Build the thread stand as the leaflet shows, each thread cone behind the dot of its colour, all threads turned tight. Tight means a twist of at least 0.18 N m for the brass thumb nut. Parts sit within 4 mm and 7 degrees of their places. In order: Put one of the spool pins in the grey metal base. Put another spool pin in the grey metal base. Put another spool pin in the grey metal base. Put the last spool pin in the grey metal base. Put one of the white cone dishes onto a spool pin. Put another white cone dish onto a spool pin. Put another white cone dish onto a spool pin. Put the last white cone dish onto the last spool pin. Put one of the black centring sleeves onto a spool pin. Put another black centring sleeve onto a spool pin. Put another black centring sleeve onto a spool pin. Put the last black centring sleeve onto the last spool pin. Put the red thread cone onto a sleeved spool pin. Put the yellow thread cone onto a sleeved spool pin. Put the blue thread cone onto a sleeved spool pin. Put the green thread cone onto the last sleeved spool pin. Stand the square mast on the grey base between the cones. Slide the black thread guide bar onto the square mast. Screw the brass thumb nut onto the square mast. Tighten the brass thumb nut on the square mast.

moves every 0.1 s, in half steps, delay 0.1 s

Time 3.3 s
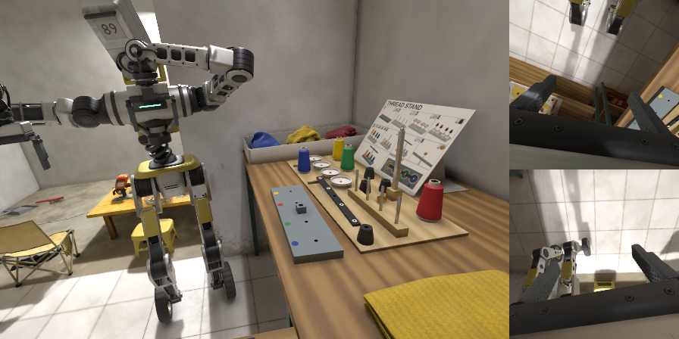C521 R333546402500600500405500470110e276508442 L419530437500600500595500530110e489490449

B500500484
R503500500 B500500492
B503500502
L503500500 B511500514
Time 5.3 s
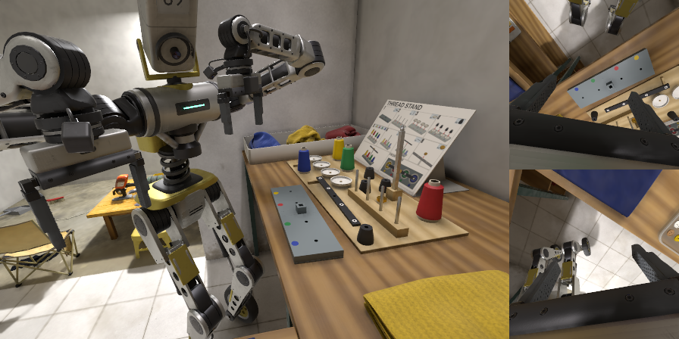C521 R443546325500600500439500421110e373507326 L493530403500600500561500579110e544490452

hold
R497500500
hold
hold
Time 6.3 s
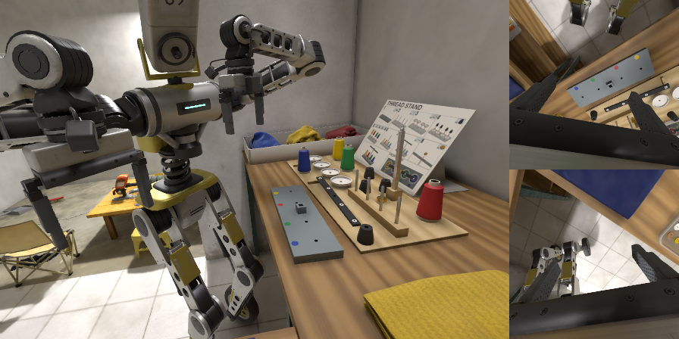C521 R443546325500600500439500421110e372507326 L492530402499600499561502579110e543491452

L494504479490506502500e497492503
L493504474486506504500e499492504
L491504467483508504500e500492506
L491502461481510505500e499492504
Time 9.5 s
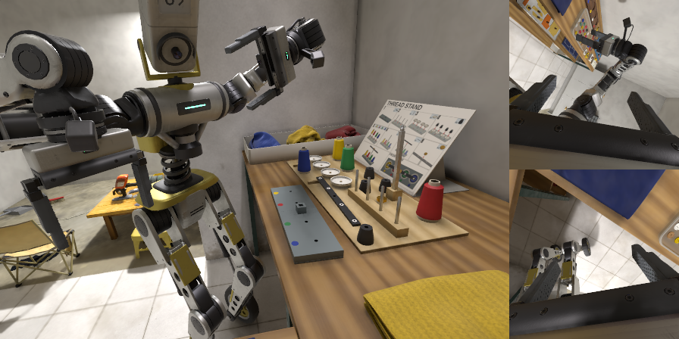C521 R443546325500600500439500421110e372507326 L497505381427545449464411474110e541475481

L597568553497524438500e501504524
L603564555503522440500e499504523
L606558558508520444500e499504523
L606550560511518447500e499504520
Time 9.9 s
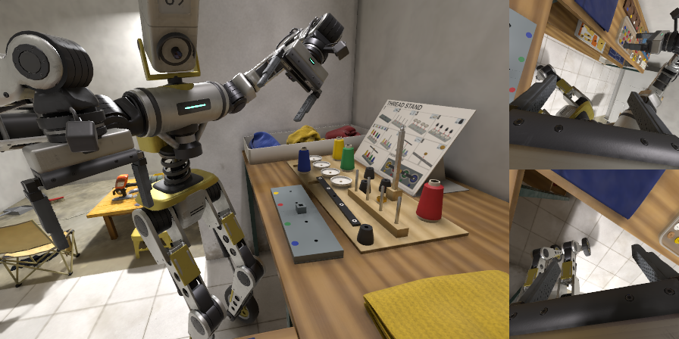C521 R443546325500600500439500421110e372507326 L522519395448577462422440484110e541477487

L605544562516514450500e499504520
L601538564519512456500e499502517
L596530563519510461500e500502516
L591522563520508464500e500504516
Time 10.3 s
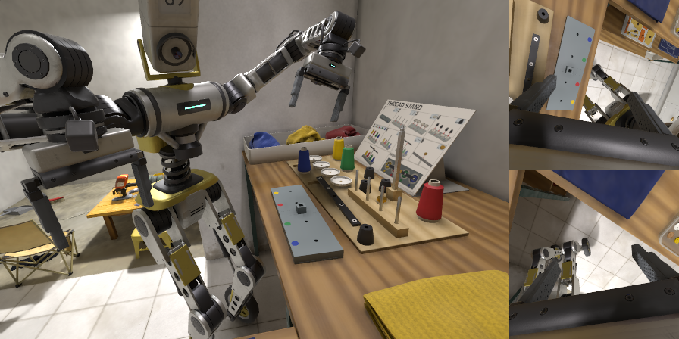C521 R443546325500600500439500421110e372507326 L541526407470592475407466485110e541478491

L582516561521506468500
L573512556520504473500
L563508553516504477500
L554504548515502482500
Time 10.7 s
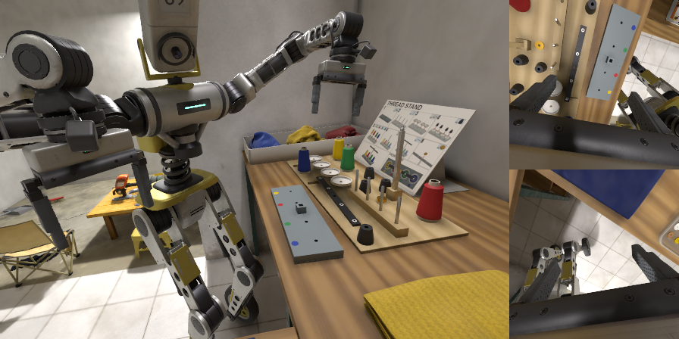C521 R443546325500600500439500421110e372507326 L557529419489599489402487486110e541478494

L546502541516500484500e502506507
L537502534513500488500
L526500528511500491500
L517498520506500492500
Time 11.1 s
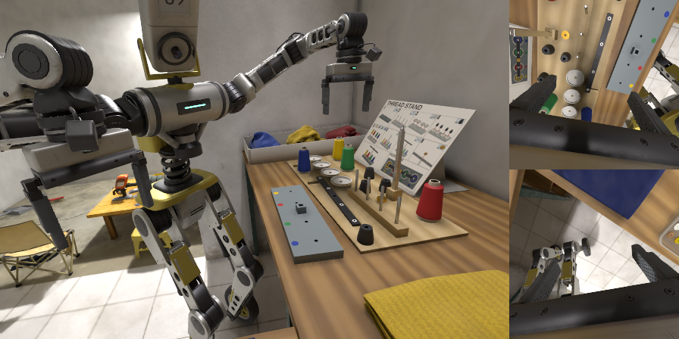C521 R443546325500600500439500421110e372507326 L565529427498600499401498485110e541479495

L509500508
L503502503
hold
hold
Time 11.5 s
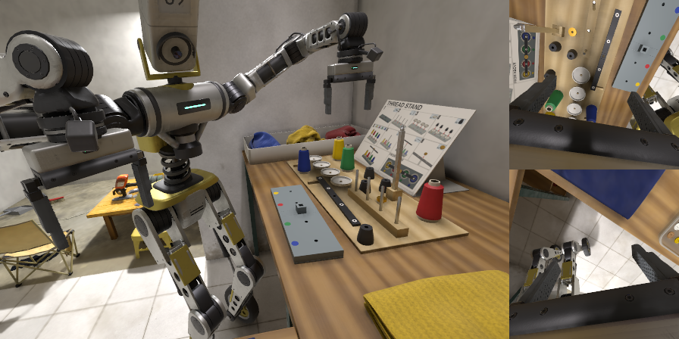C521 R443546325500600500439500421110e372507326 L566529428500600500401500485110e541479496

L500502500500500500460
L504522498500500500460
L510548498500500500460
L517572496500500500469e518534497
L519586495e522546495
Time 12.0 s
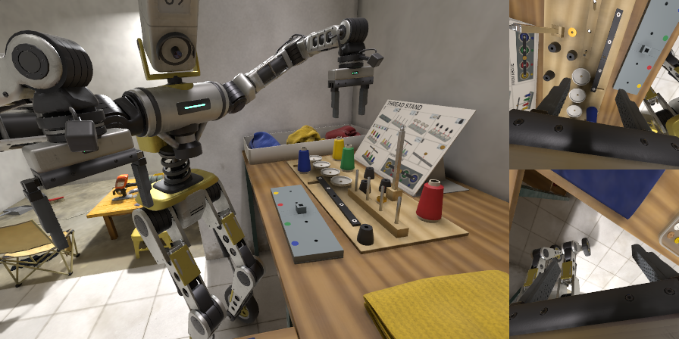C521 R443546325500600500439500421110e372507326 L568536428500600500401500485046e543483495

L521592497
L521592497500502500500
L521592497
L521590494
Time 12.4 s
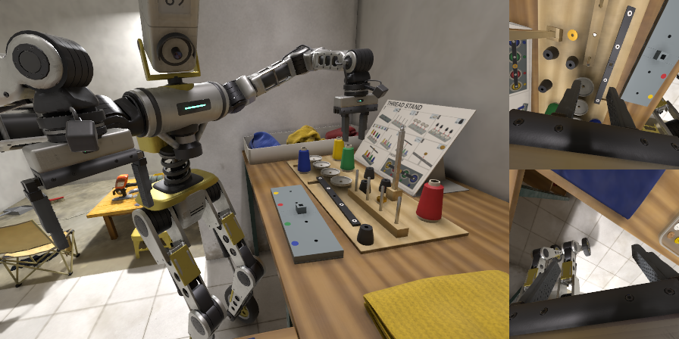C521 R443546325500600500439500421110e372507326 L572556427500600500401500486040e547492493

L517574496
L513554498e511530491
L507528498e507524498
L503510500
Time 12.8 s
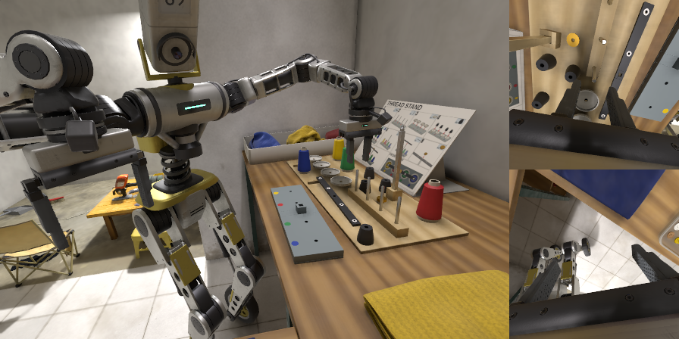C521 R443546325500600500439500421110e372507326 L576570426500600500401500486040e549498491

hold
hold
L497518500
L496540499
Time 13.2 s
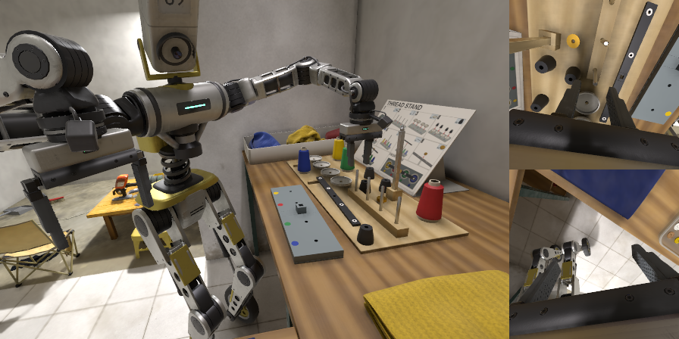C521 R443546325500600500439500421110e372507326 L576571426500600500401500486040e550499491

L497556500
L498562499
L500562500
L500558500
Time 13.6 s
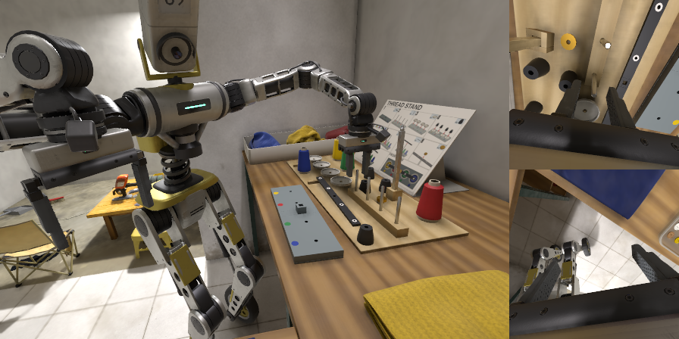C521 R443546325500600500439500421110e372507326 L575583426500600500401500486040e551504489

L500542500
L500528500
L500514500
hold
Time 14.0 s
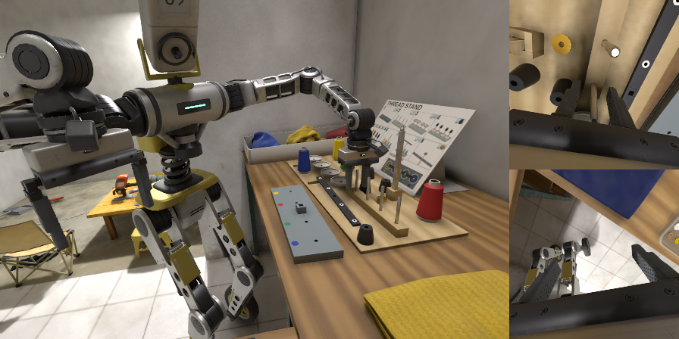C521 R443546325500600500439500421110e372507326 L575592426500600500401500486040e551507488

hold
L500498500500498500460
hold
hold
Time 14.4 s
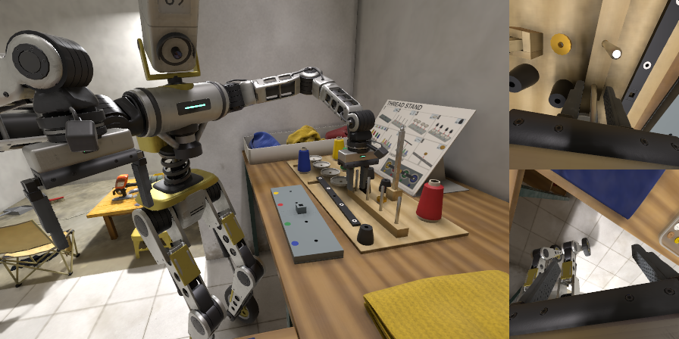C521 R443546325500600500439500421110e372507326 L575592426500600500401500486007e551507488

hold
hold
hold
L500478500
L500458500
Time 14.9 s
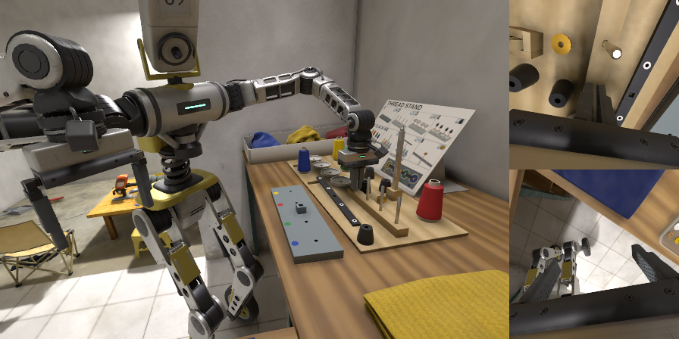C521 R443546325500600500439500421110e372507326 L575590426500600500401500486007e551506488

L500448500
L500454500e496476505
L500470500
hold
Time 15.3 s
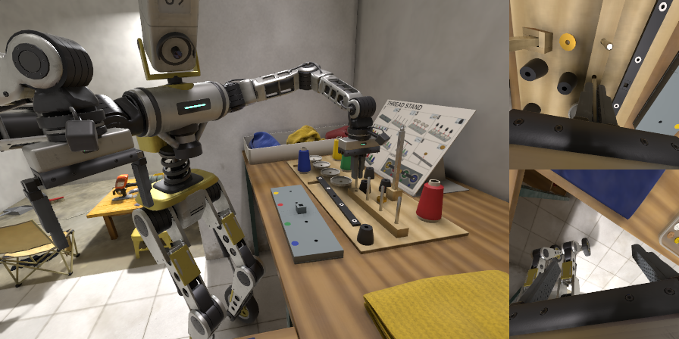C521 R443546325500600500439500421110e372507326 L575581426500600500401500486007e550502490

L500500500
hold
L497500500
L476502506500502500500
L453504515
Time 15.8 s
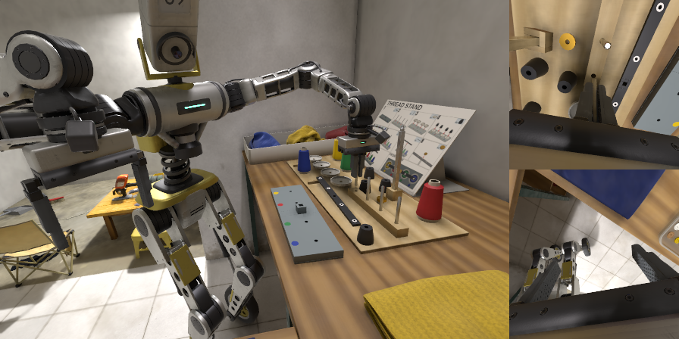C521 R443546325500600500439500421110e372507326 L573581427500600500401500486007e550502491

L429506522500502500500
L414508527e491510542
L407510529502504501500e491516542
L407510529
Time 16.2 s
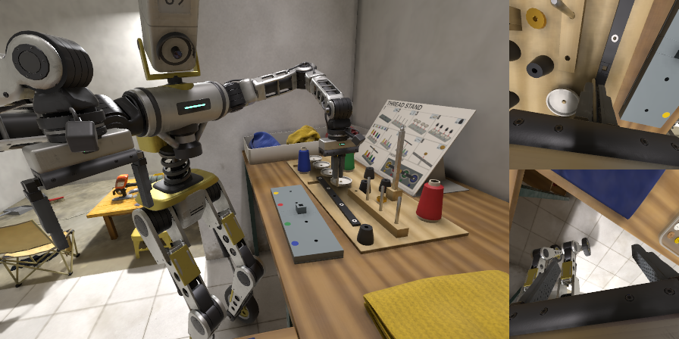C521 R443546325500600500439500421110e372507326 L556583432500600500401500488007e548503500

L407508526
L406508528499502502500
L407508529499504502500
L410508529
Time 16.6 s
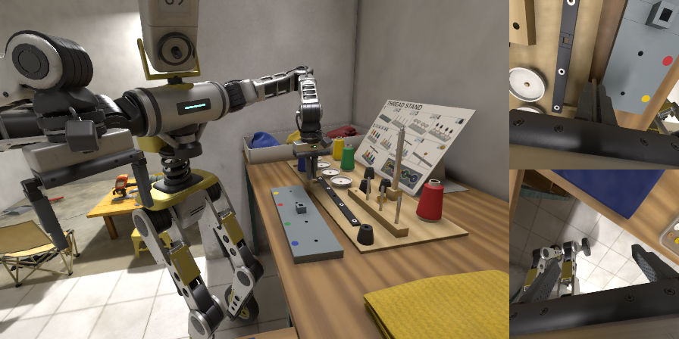C521 R443546325500600500439500421110e372507326 L536584438500600500401500490007e547505506

L425508523502502501500e499514507
L445506516502502501500e502514501
L469502508
hold
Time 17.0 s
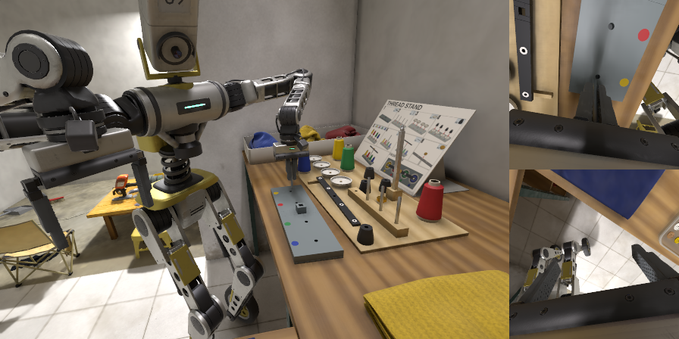C521 R443546325500600500439500421110e372507326 L524585442500600500400500491007e546508507

hold
L500500500
L500502500
L498506496
L499512492
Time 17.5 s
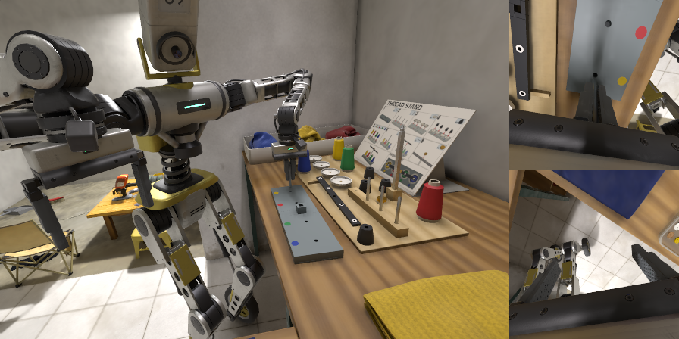C521 R443546325500600500439500421110e372507326 L524586442499600500400499491007e547508506

L501514493
L501514498
L500516500
L500518500
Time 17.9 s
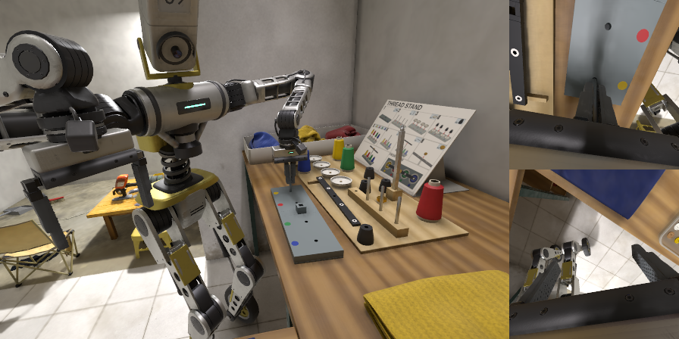C521 R443546325500600500439500421110e372507326 L524589441499600500400499491007e548509504

L500520500
L500520500
L500512500
L500504500
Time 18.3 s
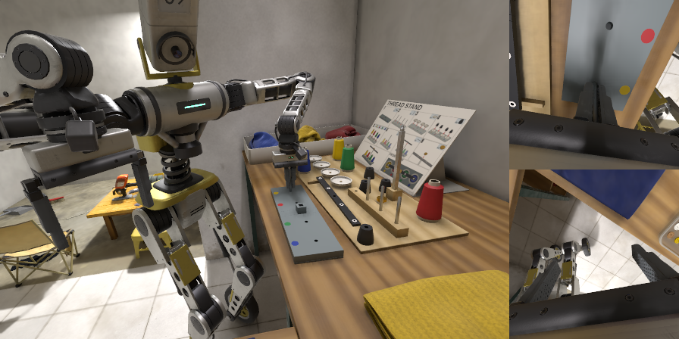C521 R443546325500600500439500421110e372507326 L524593441500600500400500491007e548511503

hold
hold
L500502500500500500523
hold
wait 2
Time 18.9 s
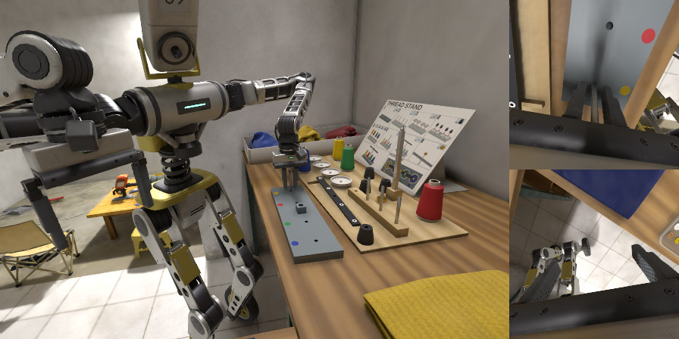C521 R443546325500600500439500421110e372507326 L524593441500600500400500491030e548511503

hold
hold
hold
hold
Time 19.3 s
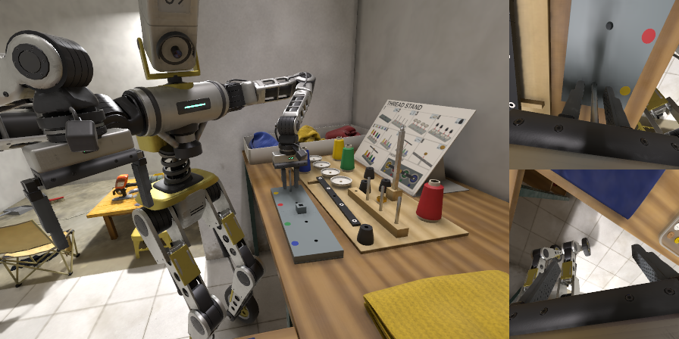C521 R443546325500600500439500421110e372507326 L524593441500600500400500491030e548511503

L500474500
L500446500
L500426500
L500418500
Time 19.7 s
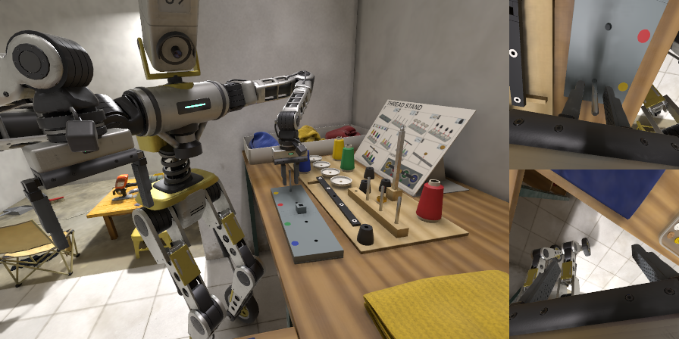C521 R443546325500600500439500421110e372507326 L524586441500600500400500491030e547507506

L508414496e487462515
L519420490500500500500
L545442475
L569468461500498500500
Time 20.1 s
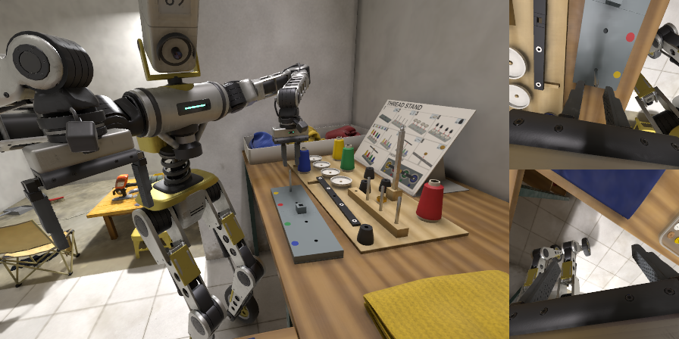C521 R443546325500600500439500421110e372507326 L527568439500600500400500491030e545501508

L584494453
L587508450500498500510
L588512451e516494450
L589514450501498498500
